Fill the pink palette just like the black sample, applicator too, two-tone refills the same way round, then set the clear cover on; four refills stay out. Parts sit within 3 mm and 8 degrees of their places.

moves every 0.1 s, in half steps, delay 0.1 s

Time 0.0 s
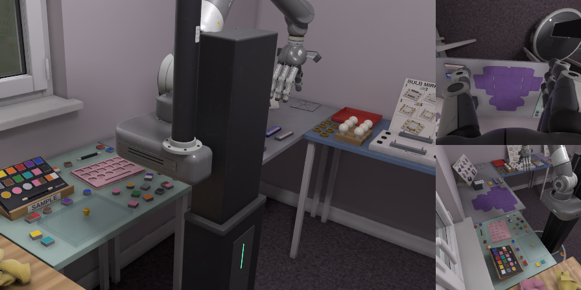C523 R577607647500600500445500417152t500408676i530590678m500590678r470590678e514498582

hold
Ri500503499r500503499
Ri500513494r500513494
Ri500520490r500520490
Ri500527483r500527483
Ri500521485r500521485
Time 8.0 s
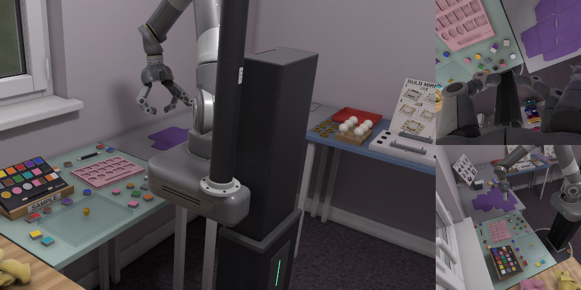C523 R460630623513598488588494547027t500474658i530624657m500524660r470624657e496508563

R500538500e501540498
R500540500e500540500
R500542500e499540502
R500538500e500538500
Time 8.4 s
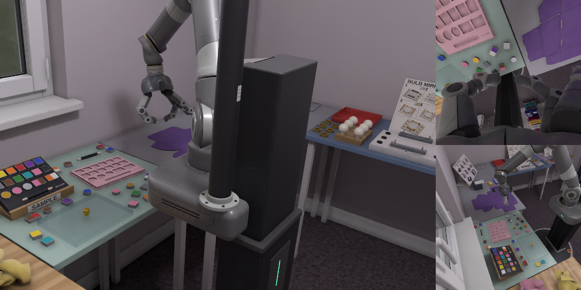C523 R460639623513598488588494547027t500474658i530624657m500524660r470624657e496517563

R500536500e501538498
R500536500e499540497
R500542500e498542499
R500542500e500542500
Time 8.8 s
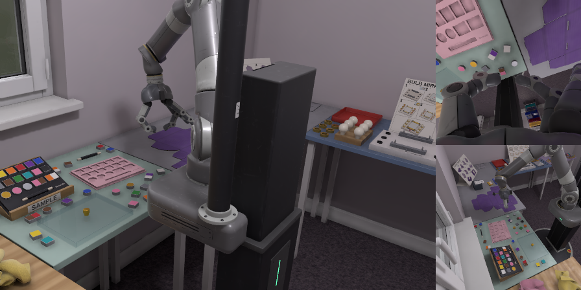C523 R460647623513598488588494547027t500474658i530624657m500524660r470624657e496526563

R501542498e500542500
R500538500e501540498
R500530500e502538497
R500518500e503526495
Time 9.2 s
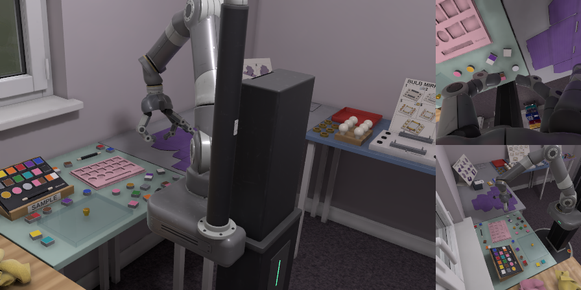C523 R460656623513598488588494547027t500474658i530624657m500524660r470624657e496535563

Re501510498
hold
hold
hold
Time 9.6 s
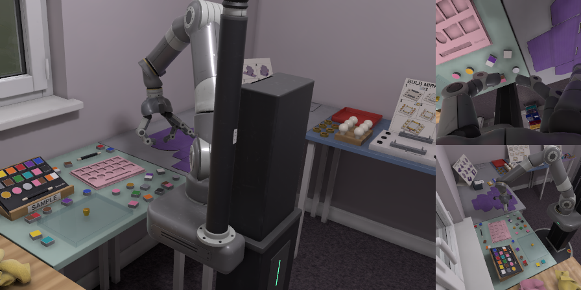C523 R460658623513598488588494547027t500474658i530624657m500524660r470624657e497538562

hold
R500512500
R502526501500498500500
R502546501
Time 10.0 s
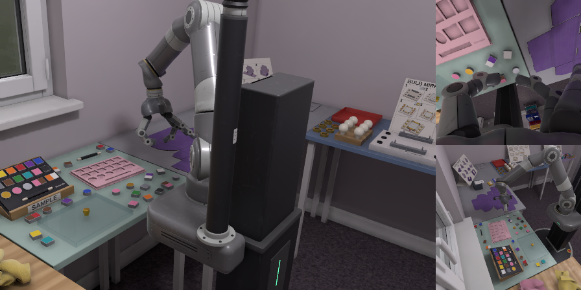C523 R460659623513598488588494547027t500474658i530624657m500524660r470624657e497538563

R502564501
R502574501
R502572501
R503552502
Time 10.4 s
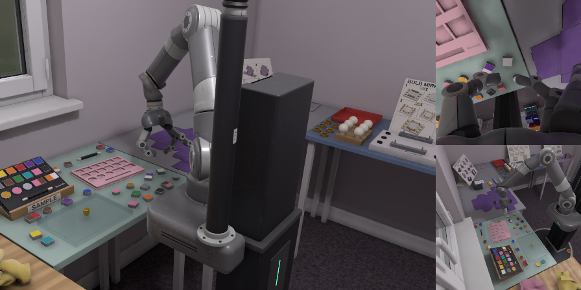C523 R460672624514598487588494548027t500474658i530624657m500524660r470624657e494543569

R502532501
R500514500501498503500
hold
R502498501500500500500
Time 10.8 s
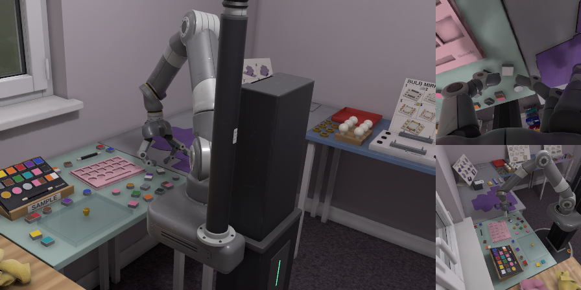C523 R460681624513598487588495548027t500474658i530624657m500524660r470624657e493547573

hold
hold
R500508500
R501516498
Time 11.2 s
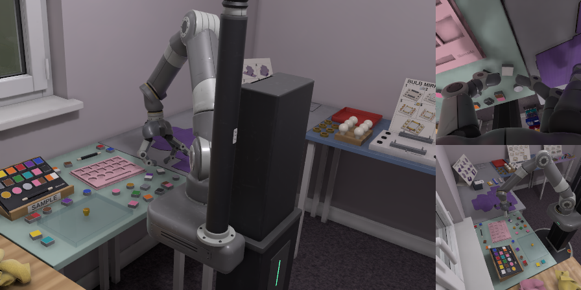C523 R460681624513598487588495548027t500474658i530624657m500524660r470624657e493547573

R502522497501502498500
R503522495
R502518497
R501514498
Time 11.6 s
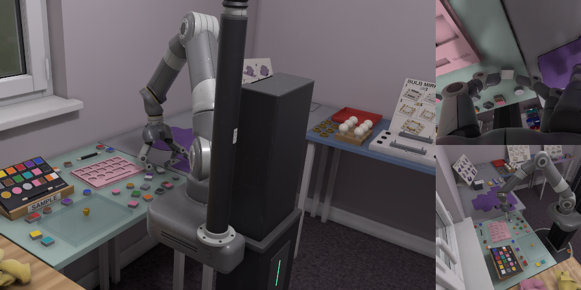C523 R461685623514598487588494547027t500474658i530624657m500524660r470624657e492548574

hold
hold
hold
Rt500505500m500495500
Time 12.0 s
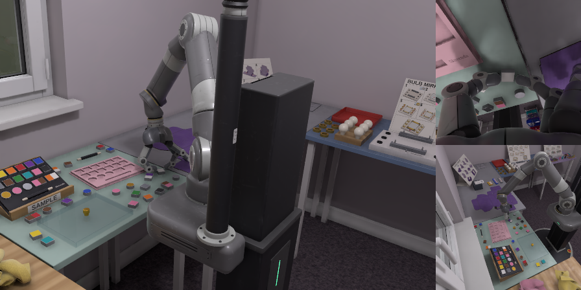C523 R461687623514598487588494547027t500474658i530624657m500524660r470624657e492549575

hold
Rt500505500m500495500
Rt500504500m500495500
Rt500499499i500499501m500498499r500499501
Ri500497503r500497503
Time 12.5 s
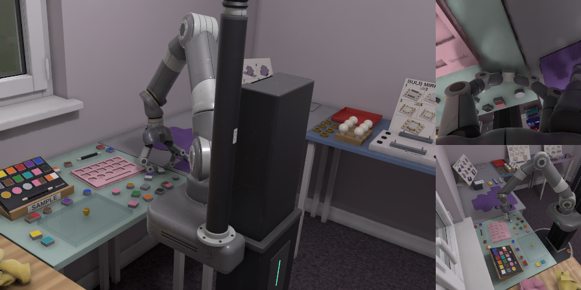C523 R461687623514598488588494547019t500478659i530624657m500520661r470624657e492549575

Ri500495504r500495504
Rt500501499i500496503m500498499r500496503
hold
Ri500499501r500499501
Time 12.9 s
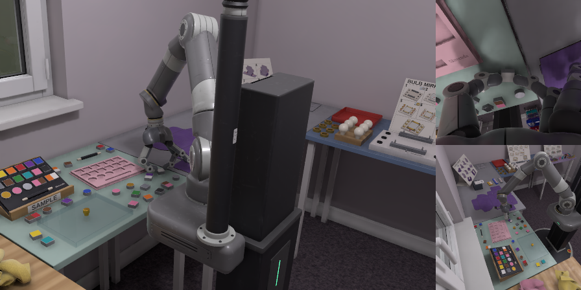C523 R461687623514598487588494547019t500476658i530619661m500519660r470619661e492549575

Ri500499501r500499501
hold
R500496500i500499501r500499501
R499490502
R498480503e510492495
R481476500500498500500
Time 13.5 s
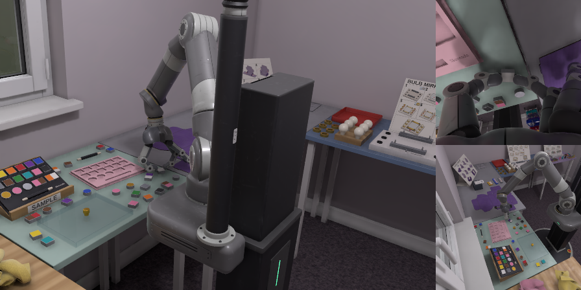C523 R461686623514598488588494547019t500476658i530619662m500519660r470619662e492548574

R450478493500494500500
R424484485500490500500
R409488483500488500500
R405492483500486500500
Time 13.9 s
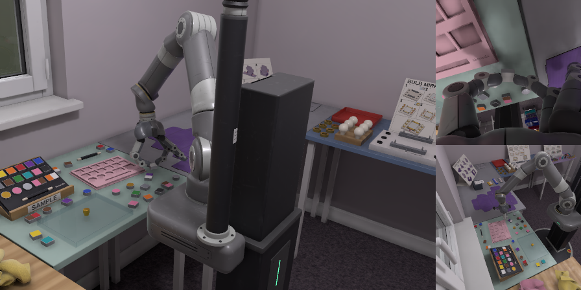C523 R451681622514598488586494551019t500476658i530618662m500519660r470618662e489548573

R402494483500484500500
R403494482500484500500
R403496482499484502500e456526506
R403498482499484502500e456530506
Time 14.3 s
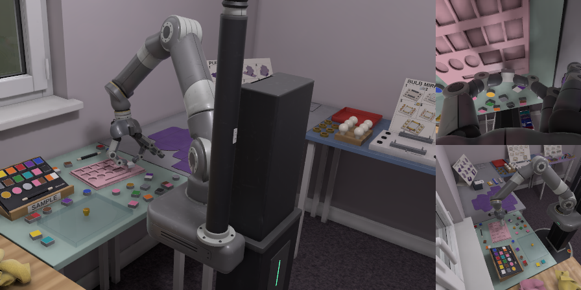C523 R430679618516598490580494560019t500476658i530618662m500519660r470618662e478552573

R403498482500484500500e450532501
R403498482502484501500
R403502482502484501500
R406504484500486500500
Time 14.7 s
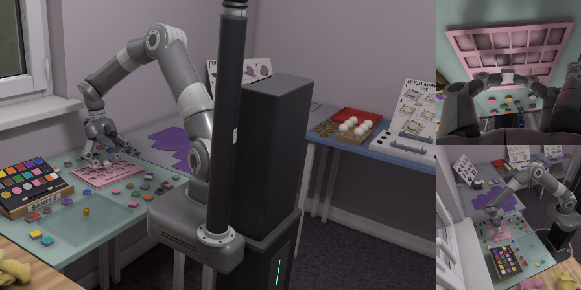C523 R408679614517598492571494570019t500476658i530618662m500519660r470618662e467559573

R414506486500486500500
R432508488501490503500
R456508491
R477504495
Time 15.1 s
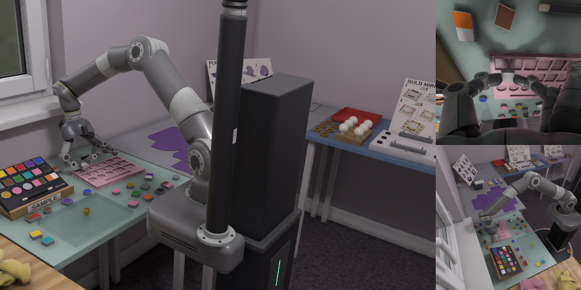C523 R390680611518598493564494576019t500476658i530618662m500519660r470618662e455568572

hold
hold
hold
hold
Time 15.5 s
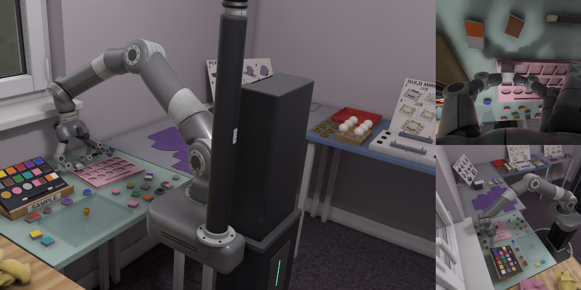C523 R387681610517598494564494577019t500476658i530618662m500519660r470618662e453570572

R499506502500498500500
R500510504
R500512504
R499510502
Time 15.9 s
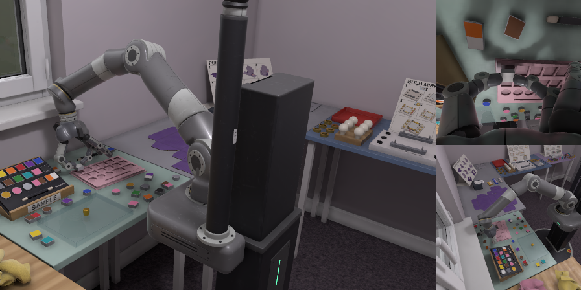C523 R387682611517598494563494577019t500476658i530618662m500519660r470618662e453570572

R500512500
R501512498
R501510498
R500506500t500501500
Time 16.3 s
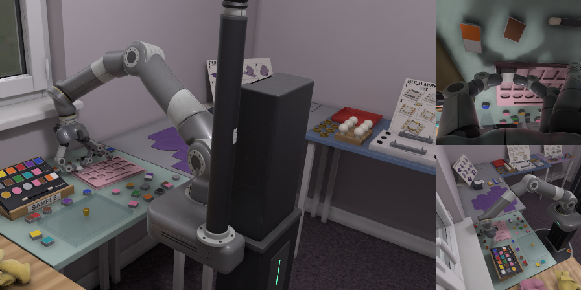C523 R387684611517598494563494577019t500476658i530618662m500519660r470618662e452572573

R500504500m500499500
Rt500499500m500501500
Rt500498500m500502500
hold
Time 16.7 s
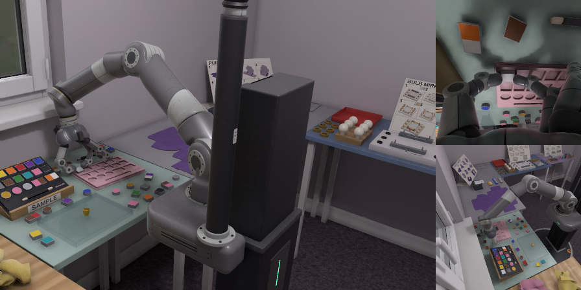C523 R387685611517598494563494577020t500476658i530618662m500519660r470618662e452572573

Rt500499500i500503498m500502500r500503498
R500500500i500504496m500502500r500504496
Ri500504496r500504496
Rt500501500i500504497r500504497
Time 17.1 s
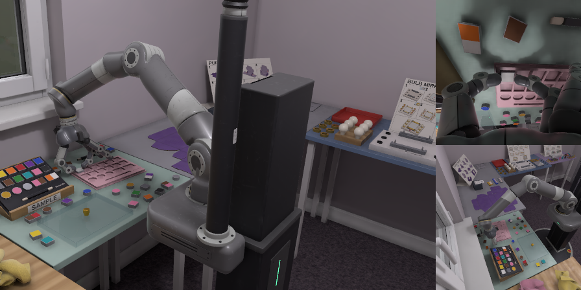C523 R387685611517598494563494577024t500475658i530621660m500522660r470621660e452572573

hold
hold
R499486502
R501472498t500498500m500502500
R515462476500502500500e522462490
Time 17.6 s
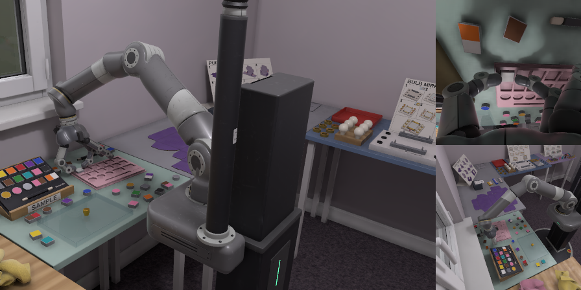C523 R387684611517598494563494577023t500476658i530624657m500522660r470624657e452572573

R532458449500506500500r500500499e536440480
R540456428500514500500i500500499e539428468
R539458416500522500500r500501499e537430460
R529466412498528499500i500501499e531440458
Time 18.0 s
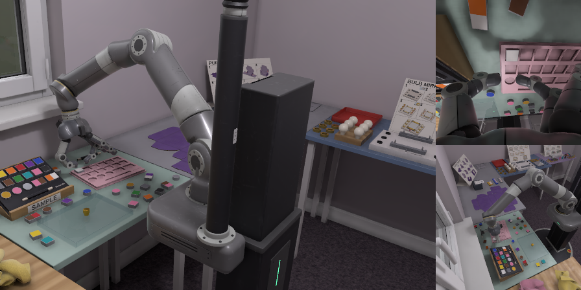C523 R392676601516598493568494573027t500474658i530624658m500524660r470623657e459560568

R521474414498532499500e523454460
R513482416498536499500e516462463
R507488422498536499500e511470467
R502492428498534499500
